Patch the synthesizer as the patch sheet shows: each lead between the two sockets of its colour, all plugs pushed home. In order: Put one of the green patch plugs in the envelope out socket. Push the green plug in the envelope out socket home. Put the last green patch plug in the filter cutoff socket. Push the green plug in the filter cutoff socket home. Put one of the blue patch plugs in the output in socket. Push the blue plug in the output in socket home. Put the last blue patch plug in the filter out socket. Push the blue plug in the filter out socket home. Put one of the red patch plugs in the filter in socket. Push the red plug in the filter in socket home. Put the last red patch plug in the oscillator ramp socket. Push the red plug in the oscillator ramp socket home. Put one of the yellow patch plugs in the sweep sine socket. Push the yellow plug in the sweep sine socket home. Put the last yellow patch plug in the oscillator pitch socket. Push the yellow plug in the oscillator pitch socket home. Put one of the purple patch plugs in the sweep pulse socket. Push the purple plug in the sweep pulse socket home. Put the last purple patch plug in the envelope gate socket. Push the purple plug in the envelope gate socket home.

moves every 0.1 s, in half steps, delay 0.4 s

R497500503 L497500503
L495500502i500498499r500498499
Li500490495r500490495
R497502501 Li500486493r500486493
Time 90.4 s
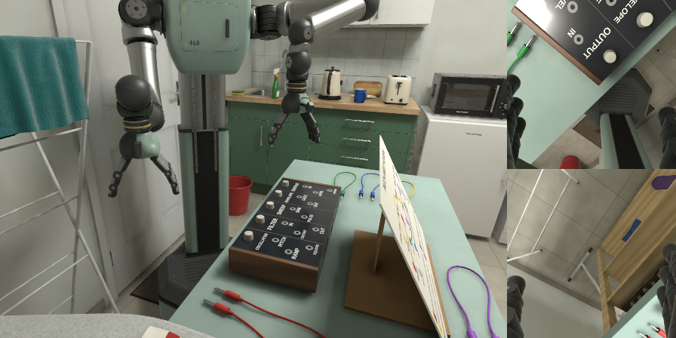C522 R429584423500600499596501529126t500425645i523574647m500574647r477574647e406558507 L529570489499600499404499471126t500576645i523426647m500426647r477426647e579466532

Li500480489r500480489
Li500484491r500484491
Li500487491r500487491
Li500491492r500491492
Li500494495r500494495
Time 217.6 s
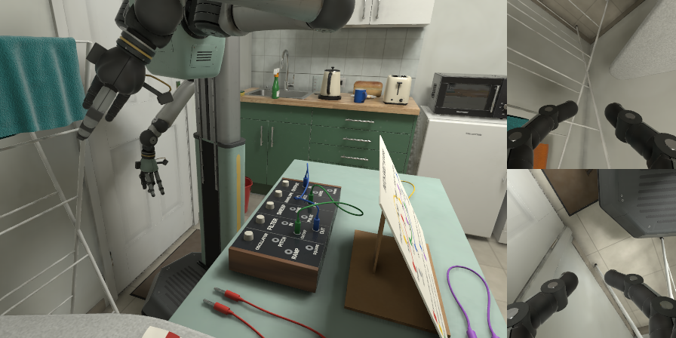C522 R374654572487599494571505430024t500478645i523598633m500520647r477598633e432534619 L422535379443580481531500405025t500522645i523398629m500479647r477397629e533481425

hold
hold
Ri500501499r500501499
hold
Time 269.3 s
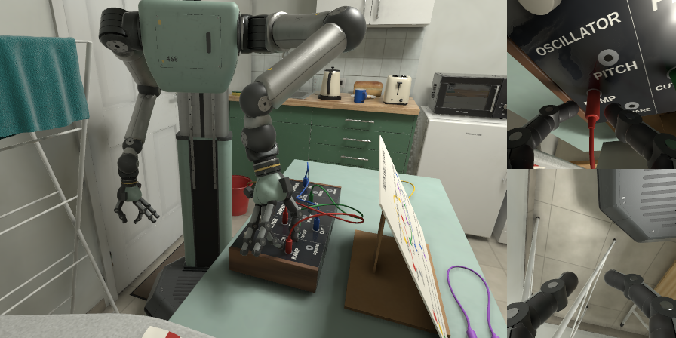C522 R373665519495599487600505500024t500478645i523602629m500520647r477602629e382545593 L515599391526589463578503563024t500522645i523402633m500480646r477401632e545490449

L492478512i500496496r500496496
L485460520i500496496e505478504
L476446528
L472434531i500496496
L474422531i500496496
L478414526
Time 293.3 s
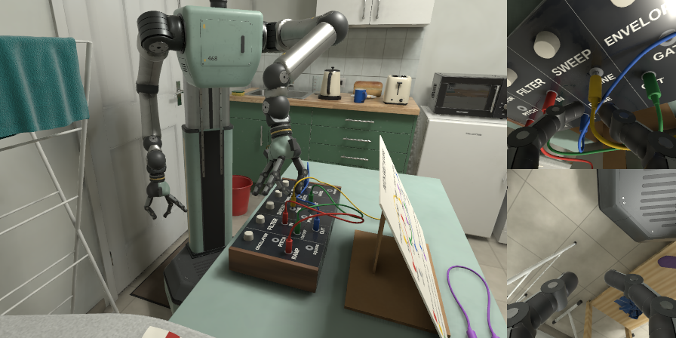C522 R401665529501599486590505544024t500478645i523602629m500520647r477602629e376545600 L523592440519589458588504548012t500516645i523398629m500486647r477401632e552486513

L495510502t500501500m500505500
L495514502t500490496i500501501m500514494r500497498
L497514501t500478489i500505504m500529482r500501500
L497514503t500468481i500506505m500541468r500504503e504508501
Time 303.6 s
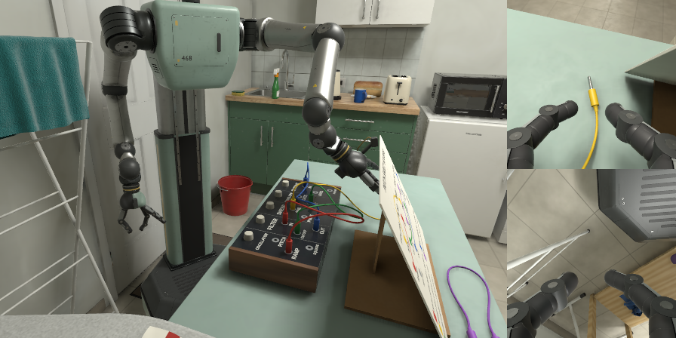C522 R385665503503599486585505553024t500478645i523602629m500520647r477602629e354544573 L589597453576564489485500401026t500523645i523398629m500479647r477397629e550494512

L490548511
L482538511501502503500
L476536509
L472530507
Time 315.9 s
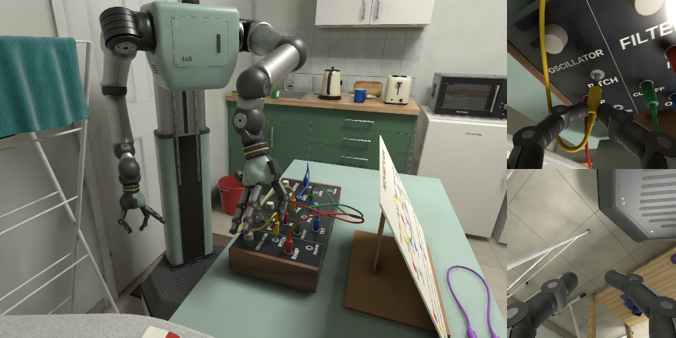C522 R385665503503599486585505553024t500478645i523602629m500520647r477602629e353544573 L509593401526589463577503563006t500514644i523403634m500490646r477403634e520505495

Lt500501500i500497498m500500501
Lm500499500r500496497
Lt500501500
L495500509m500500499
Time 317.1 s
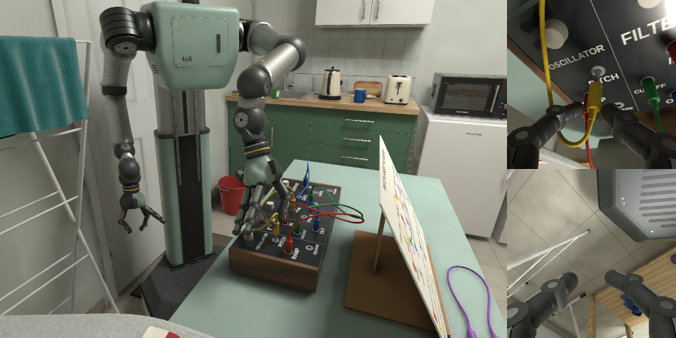C522 R385665503503599486585505553024t500478645i523602629m500520647r477602629e353544573 L509592400526589464577503563015t500518644i523407637m500486646r477405636e519504495

Lr500497497
Lt500496500m500504500
Lt500495500m500505500
Lt500493498m500511496r500498498
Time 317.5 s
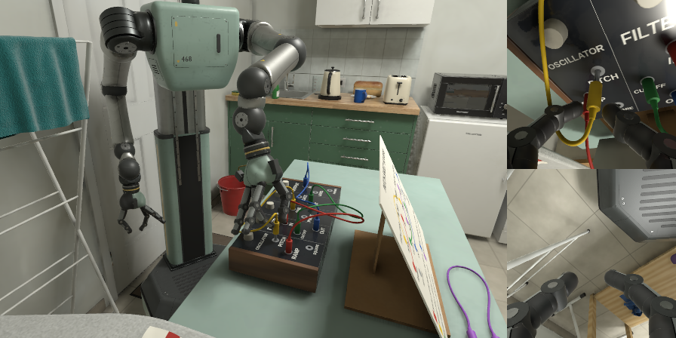C522 R385665503503599486585505553024t500478645i523602629m500520647r477602629e353544573 L509592400526589464577503563017t500520644i523403634m500485646r477401632e519504495

Lt500484493i500498498m500526486r500501500
L490504511t500475486i500501501m500537474r500503503
Lt500473485i500504503m500539472r500505504
Lt500473485i500505504m500540472r500505504
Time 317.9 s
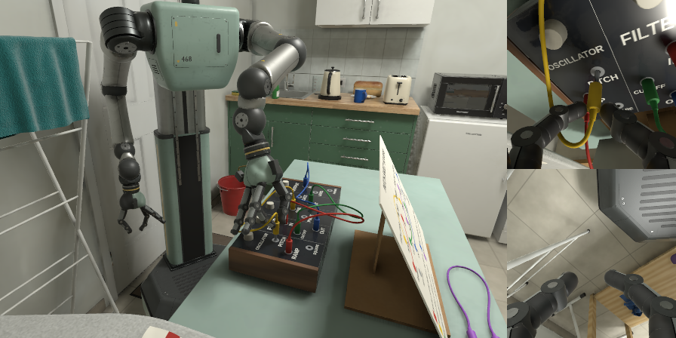C522 R385665503503599486585505553024t500478645i523602629m500520647r477602629e353544573 L509593400526589464577503563011t500517645i523403634m500488647r477401632e519505495

Lt500473485i500505504m500540471r500505504
Li500505503m500541470
Li500503502m500540471r500503502
Lt500486494i500499500m500522489r500501500
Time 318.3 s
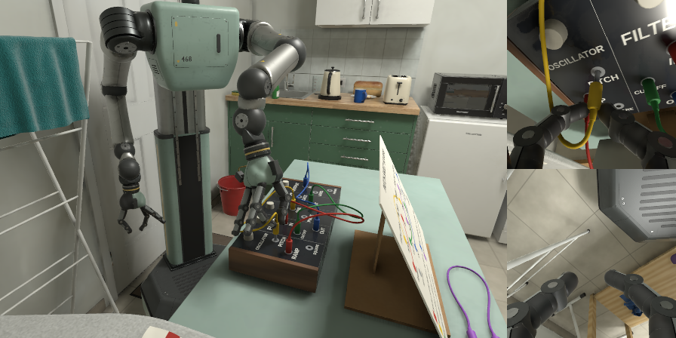C522 R385665503503599486585505553024t500478645i523602629m500520647r477602629e353544573 L509593400526589464577503563007t500515644i523405636m500491646r477405635e519505495

Lt500501500i500497498m500501500r500498499
L489504513m500499500
Lt500501500r500498499
L488502515m500500499r500499500
L488500517t500501500m500499500
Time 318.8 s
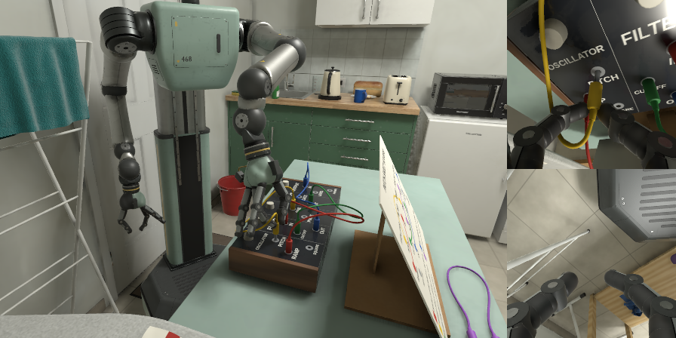C522 R385665503503599486585505553024t500478645i523602629m500520647r477602629e353544573 L509593400526589464577503563007t500515644i523410639m500490646r477411640e519505495

L488500517t500502500m500498500
Lt500503500
hold
L492500512t500500499
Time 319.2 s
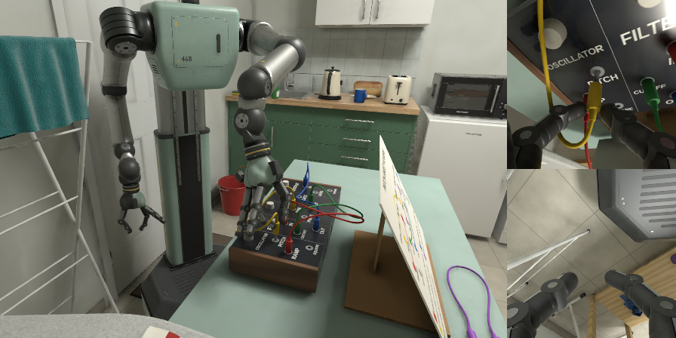C522 R385665503503599486585505553024t500478645i523602629m500520647r477602629e353544573 L509593400526589464577503564011t500517644i523411640m500488646r477407638e519505495

Lt500499500i500495496m500498500r500495496
Li500496497m500497500r500492494
Li500490492
Lt500499501i500487489m500504500r500490491
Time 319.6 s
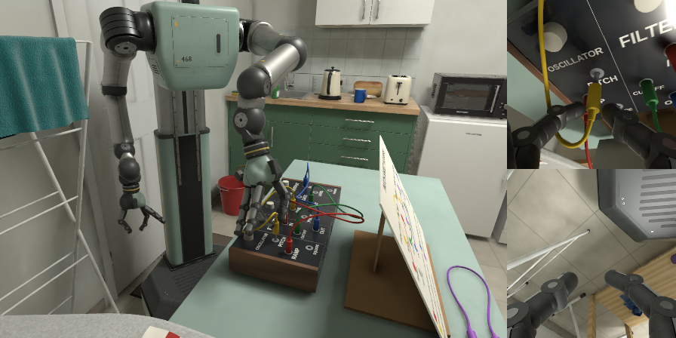C522 R385665503503599486585505553024t500478645i523602629m500520647r477602629e353544573 L509593401526589464577503563015t500519644i523411640m500486646r477409639e520505495

L492504512t500497501r500493494
Lt500496500
Lt500495500m500505500
Lt500495498m500507497
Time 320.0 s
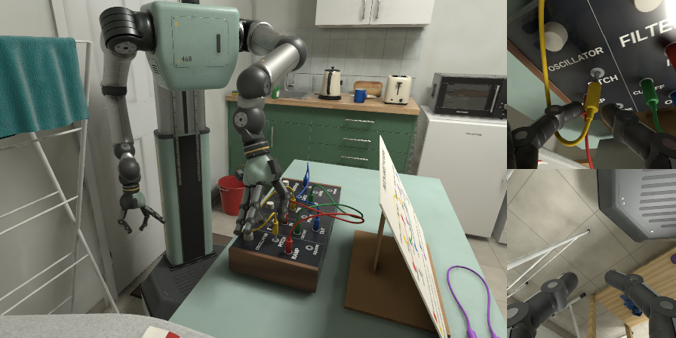C522 R385665503503599486585505553024t500478645i523602629m500520647r477602629e353544573 L509592401526589464577503563017t500518644i523410639m500484646r477404635e520505495

Lt500484493i500498498m500525487r500502501
Lt500474486i500501501m500539474r500505504
Lt500470482i500504503m500543468r500506505
Li500505504m500542469r500506505
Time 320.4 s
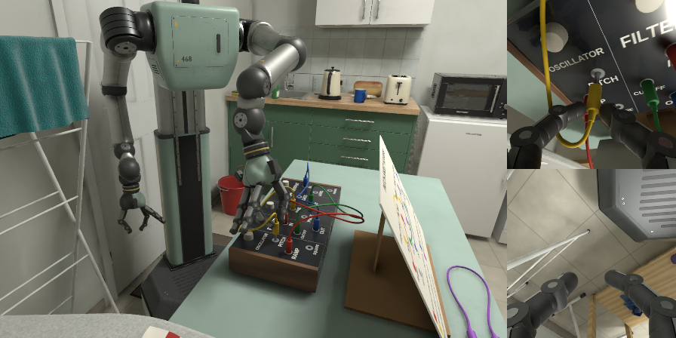C522 R385665503503599486585505553024t500478645i523602629m500520647r477602629e353544573 L509593401526589464577503563011t500516645i523402633m500487647r477398630e519505495

Lt500471483i500505504r500506505
Li500505504r500507505
Lr500507505
hold
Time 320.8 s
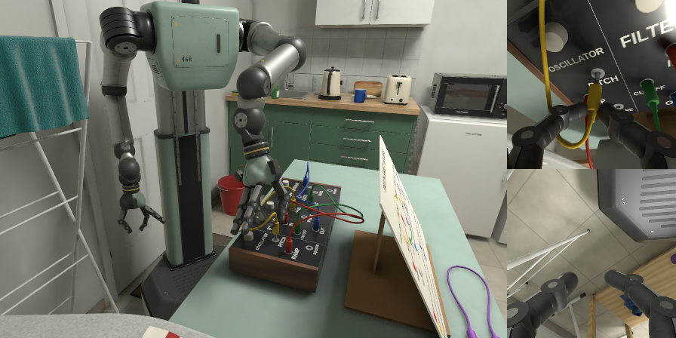C522 R385665503503599486585505553024t500478645i523602629m500520647r477602629e353544573 L509593401526589464577503563007t500514644i523404635m500490646r477402633e520505495

L491504514t500472484r500505503
L490506516
L492508516
L492512516r500503501
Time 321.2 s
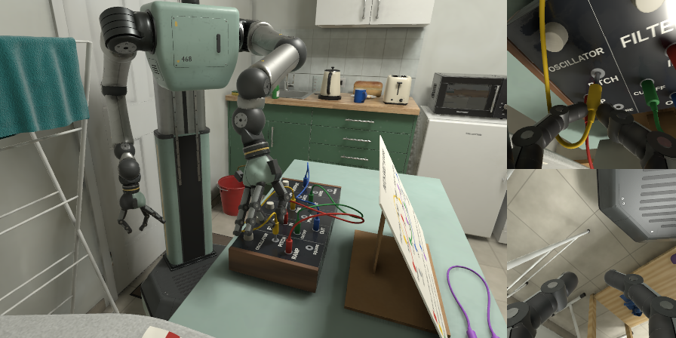C522 R385665503503599486585505553024t500478645i523602629m500520647r477602629e353544573 L509593401526589464577503563007t500514644i523410640m500489646r477409639e520505495

L491516514
L491518514r500504502
L488522515r500505502
L488524515
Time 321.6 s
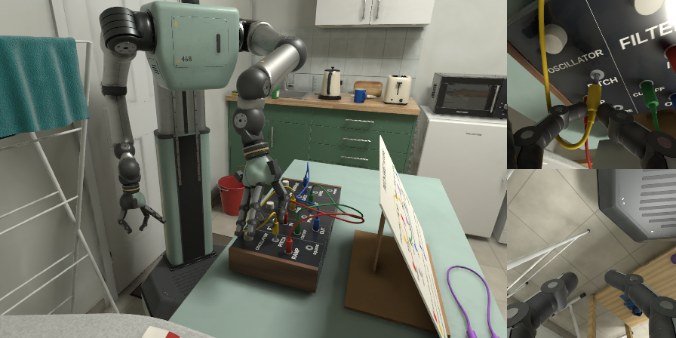C522 R385665503503599486585505553024t500478645i523602629m500520647r477602629e353544573 L509593401526589463577503563007t500514644i523413641m500489646r477414642e520505495

L489524513
L487522514
L484526516502504501500
L484530516
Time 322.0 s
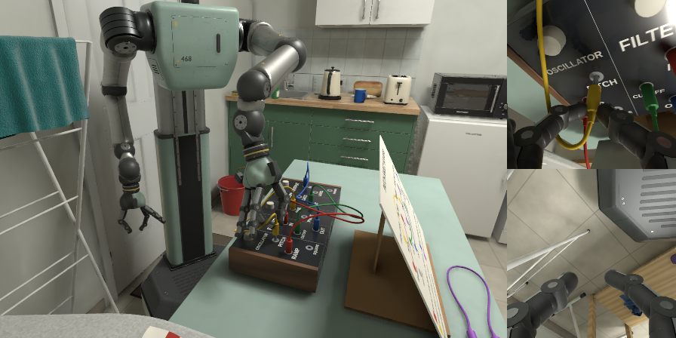C522 R385665503503599486585505553024t500478645i523602629m500520647r477602629e353544573 L509595401527589463577503564007t500514644i523413641m500489646r477418643e520506495

L485532514
L484534516
L487528514
L484526516
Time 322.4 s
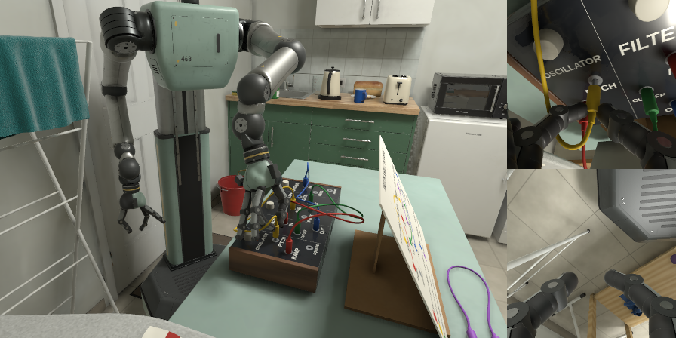C522 R385665503503599486585505553024t500478645i523602629m500520647r477602629e353544573 L509596401527589463577503564006t500514644i523413641m500490645r477421645e519507495

L484526516
hold
L482526515
hold
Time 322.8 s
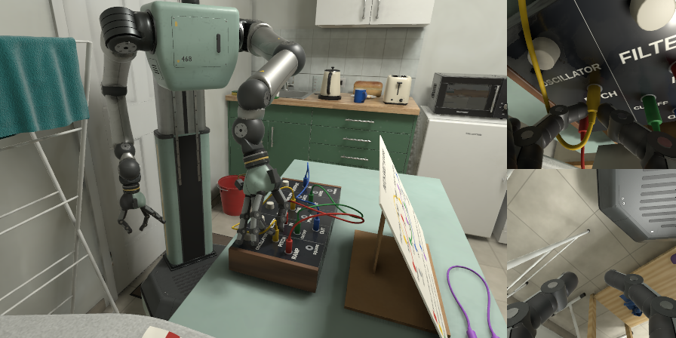C522 R385665503503599486585505553024t500478645i523602629m500520647r477602629e353544573 L509599401527589463577503564006t500514644i523413641m500490645r477421645e519508495

hold
L484516516t500474486i500497498m500539474r500499500
L484506516t500485493i500496497m500523487r500490495
L486506516t500501499i500489492m500501498r500483490
L488506515t500508501i500490493m500490501r500486492
Lt500508501m500489501r500487491
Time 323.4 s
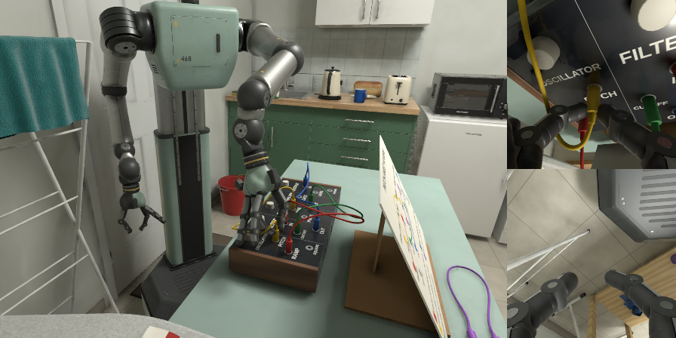C522 R385665503503599486585505553024t500478645i523602629m500520647r477602629e353544573 L509599401527589462577503564006t500514644i523413641m500490645r477421645e519509495

Lt500508502m500489502r500490492
Lt500504501i500494495m500491502
Lt500501500
Li500496496r500498498
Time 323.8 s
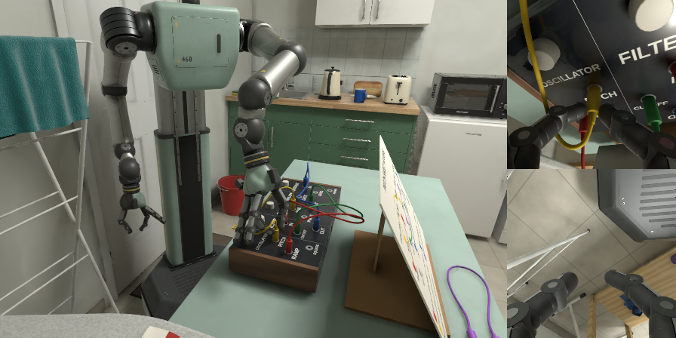C522 R385665503503599486585505553024t500478645i523602629m500520647r477602629e353544573 L509599402526589463578503563011t500516644i523406636m500487645r477408637e520508495

Li500498498
Lm500499500
hold
L490502511i500496497m500501499
